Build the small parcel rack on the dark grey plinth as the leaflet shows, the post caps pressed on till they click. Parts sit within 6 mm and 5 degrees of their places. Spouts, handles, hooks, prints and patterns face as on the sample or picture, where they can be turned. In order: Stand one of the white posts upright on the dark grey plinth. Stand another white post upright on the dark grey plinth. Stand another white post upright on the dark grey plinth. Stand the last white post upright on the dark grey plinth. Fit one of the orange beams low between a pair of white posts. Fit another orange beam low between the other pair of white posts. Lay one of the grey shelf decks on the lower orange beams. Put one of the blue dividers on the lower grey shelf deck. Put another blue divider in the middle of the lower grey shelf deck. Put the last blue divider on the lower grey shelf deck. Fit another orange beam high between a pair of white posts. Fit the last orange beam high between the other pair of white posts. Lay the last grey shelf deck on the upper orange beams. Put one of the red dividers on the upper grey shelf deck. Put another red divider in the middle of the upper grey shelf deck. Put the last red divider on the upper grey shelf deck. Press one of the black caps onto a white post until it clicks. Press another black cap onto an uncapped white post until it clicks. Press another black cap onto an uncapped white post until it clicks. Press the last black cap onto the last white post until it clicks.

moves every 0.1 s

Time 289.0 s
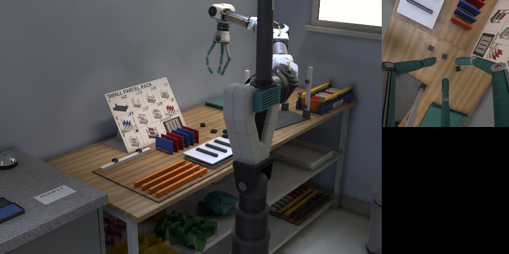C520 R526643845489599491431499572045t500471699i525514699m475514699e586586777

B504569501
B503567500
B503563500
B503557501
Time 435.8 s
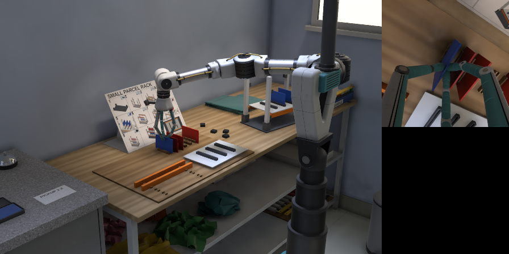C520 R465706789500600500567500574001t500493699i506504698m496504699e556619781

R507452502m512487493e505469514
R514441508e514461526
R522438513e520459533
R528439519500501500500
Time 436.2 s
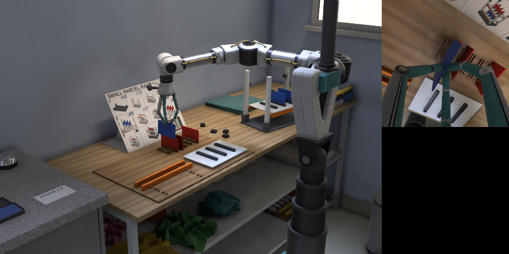C520 R468690791500600501567500574001t500492699i506504698m496504699e561607789

R533441522500502499500
R537444524
R540447527500502499500
R542450529
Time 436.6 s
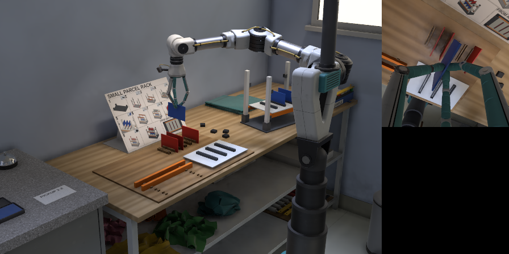C520 R482669801500600501569499573001t500492699i506504698m496504699e572594803

R544452530501502499500i491490495e540472530
R545455531e541473527
R546457531501502499500e542476525
R547460532e543481524
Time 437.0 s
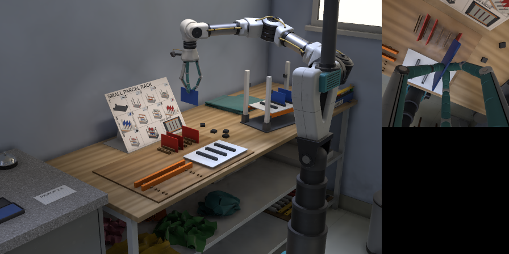C520 R497654812500600502570499571001t500492699i506504698m496504699e587585813

R548461533500502499500e543483522
R549463534500502499500e545484520
R551465534
R551467535501502499500
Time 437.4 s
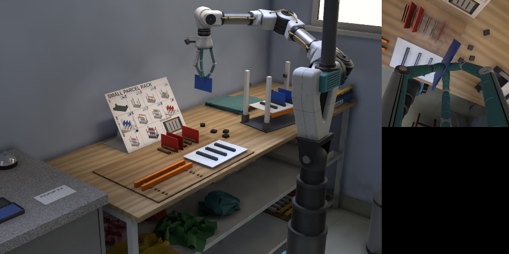C520 R514642825501600502571498570000t500492699i506504698m496504699e603579821

R551469536i492491496m511487493
R552471537501502499500
R553473537501502499500e545495512
R554475537501502499500e545496510
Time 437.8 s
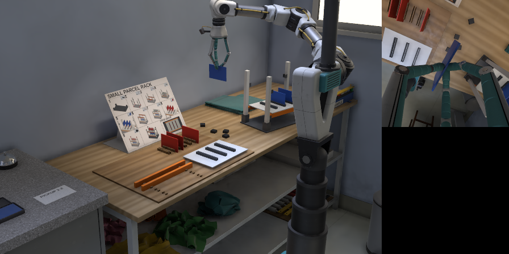C520 R531633838501600503573497568000t500492699i506504698m497504699e619576826

R555477537501502499500e544498509
R554480538501502499500m509487494e543502508
R555483539501503499500e541506508
R556486539e541508507
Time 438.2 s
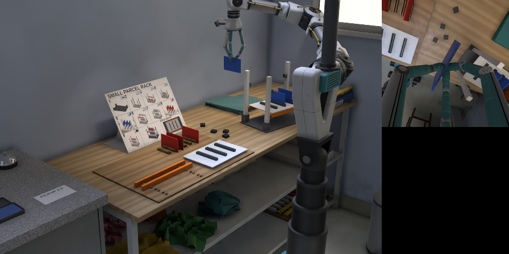C520 R550627852501600504575496566000t500492699i506504698m497504699e634576829

R556490539501502499500e542509505
R557494539501502499500e540510504
R556499539501503499500e539512503
R556506539i493491496m508486494
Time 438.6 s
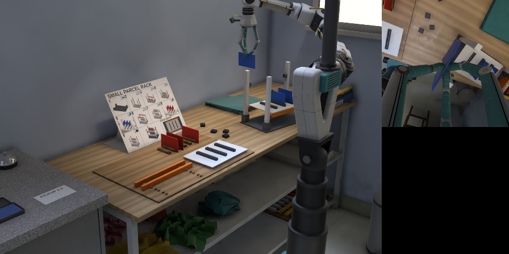C520 R569626865502600504577496564000t500492699i506504698m497504699e648579830

R555512539501502500500
R553521537501502500500
R551528535501502499500
R546538532501502499500
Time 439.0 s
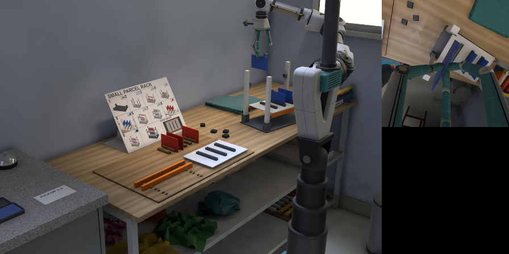C520 R587633879502600505578496563000t500492699i506503698m497503699e661586831

R540546528501502499500e528524500
R533554522
R527559517
R520563512
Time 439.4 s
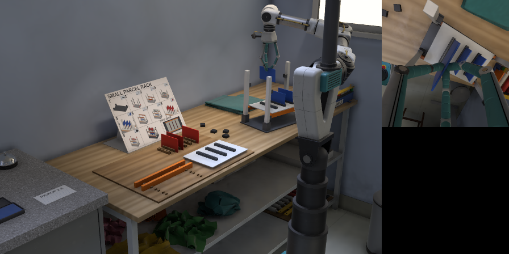C520 R598652887503600505579495561000t500492699i506503698m497503699e670595831

R514565509i494491497
R509564504501501500500
R505560501e506515500
R502547499
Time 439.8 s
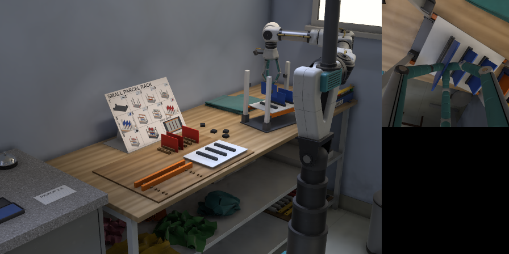C520 R601674889503600505579494561000t500492699i506503698m497503698e674602831

R501532499
R500517498
hold
hold
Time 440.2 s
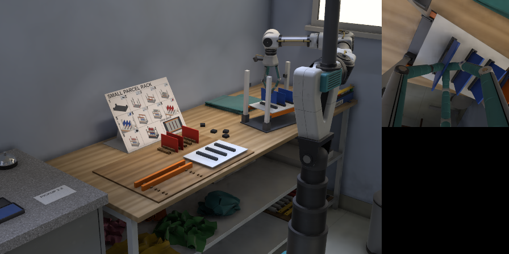C520 R601680889503600506579494561000t500492699i506503698m497503698e674604831

hold
Rt499515494i494490496m507487495
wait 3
R499498498
hold
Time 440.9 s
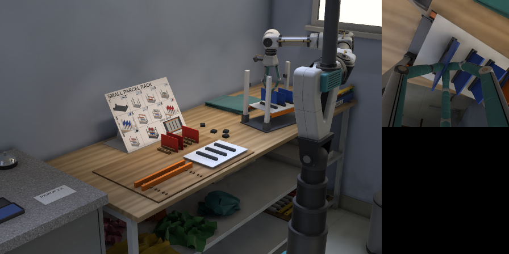C520 R601680889503600506579494561000t500491699i506503698m497503699e674604831

hold
hold
hold
R501499499499500501500
hold
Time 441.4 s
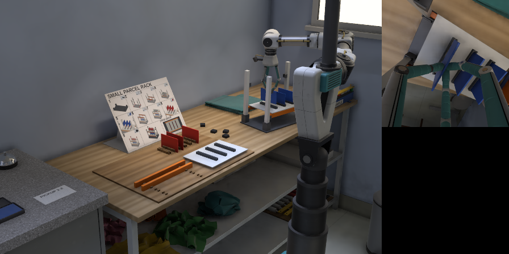C520 R601681889502600505579495561000t500491699i506503698m497503699e674604831

R502500499499501502500
R502500499499501502500
R502500499499501502500
R501500499499501502500
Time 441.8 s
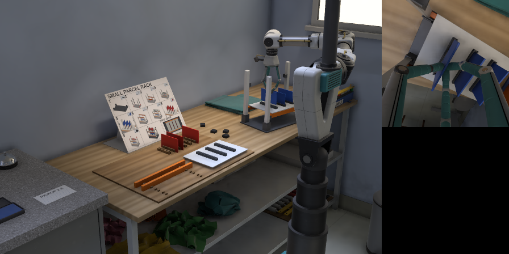C520 R601681889500600504580498560000t500491699i506503698m497503699e675604831

R501500499499501502500
R501500499499501502500
R502501498499500502500
R502502498499500502500
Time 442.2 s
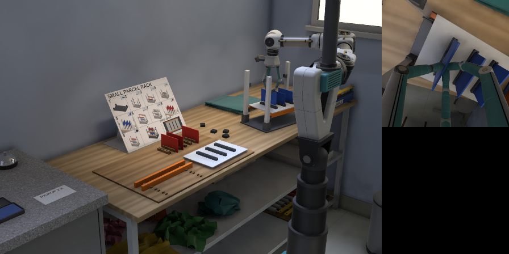C520 R601682889498600502581500559000t500491699i506503698m497503699e676605831

R501503498499500501500
R500504499
R500505499
R500506499
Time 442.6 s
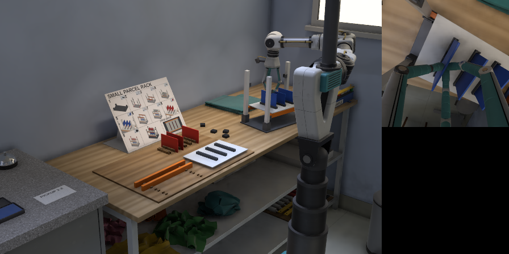C520 R601684889497600501581501559000t500491699i506503698m497503699e676605831

R501506498
R501506498t499516494i495490496m507488495
R500505498
R500503498
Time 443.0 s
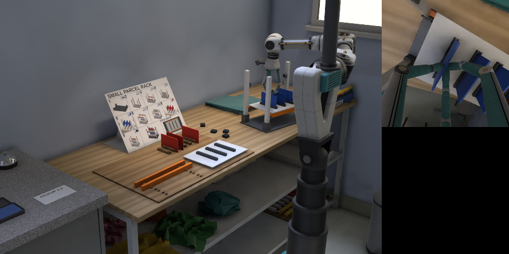C520 R602686889497600501581501559000t500491699i506503698m497503698e676606831

R500502498
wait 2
Rt500512496i496492498m505491497
Rt500504499i499497499m502497499
Rt500499500i501500500m499500500
Rt500499500i501501500m499501500
